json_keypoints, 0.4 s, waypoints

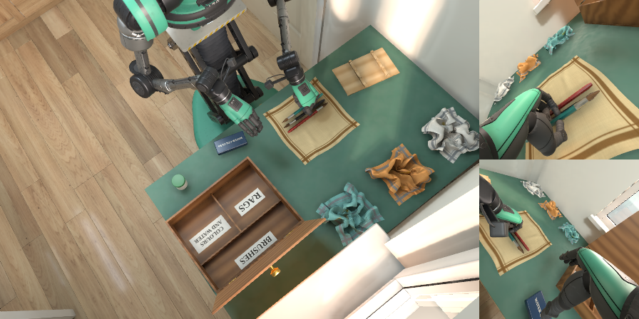R 393 -116 966, 1 0 -100, 94 35 1, 96, tips 15 -12 123, 21 106 124, 4 106 125, -13 107 122, -28 104 102. L 433 109 818, 0 1 -100, -100 0 0, 1, tips 18 -34 106, 19 -56 108, 7 -44 64, -10 -42 58, -21 -42 52. Base. Camera 946 -360 2203, -34 11 -93, 59 80 -12
{"right": {"points": [391.2, -116.3, 1085.6, 338.5, -136.5, 964.9, 447.3, -96.4, 966.3], "thumb": [15.0, -12.1, 123.0], "index": [21.1, 105.7, 124.2], "middle": [4.0, 106.4, 125.3], "ring": [-12.5, 106.8, 121.6], "little": [-28.1, 104.4, 102.2]}, "left": {"points": [432.5, 107.7, 938.3, 422.0, 109.0, 818.3, 443.4, 109.0, 818.4], "thumb": [17.6, -34.0, 106.4], "index": [18.5, -56.4, 107.8], "middle": [6.7, -44.4, 64.1], "ring": [-10.2, -42.3, 57.6], "little": [-21.4, -41.6, 52.1]}, "base": [0.0, 0.0, 0.000]}

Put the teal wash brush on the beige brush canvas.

{"right": {"points": [392.1, -116.2, 1085.6, 339.3, -136.4, 964.9, 448.2, -96.4, 966.4], "thumb": [14.9, -12.0, 123.1], "index": [21.1, 105.6, 124.2], "middle": [3.9, 106.3, 125.3], "ring": [-12.6, 106.7, 121.6], "little": [-28.1, 104.3, 102.2]}, "left": {"points": [432.5, 107.6, 926.5, 422.6, 108.9, 806.5, 442.7, 109.0, 806.5], "thumb": [17.4, -37.4, 104.6], "index": [18.6, -53.4, 106.2], "middle": [6.7, -44.0, 64.3], "ring": [-9.7, -41.2, 57.9], "little": [-21.0, -40.9, 52.7]}, "base": [-0.1, -0.3, 0.000]}
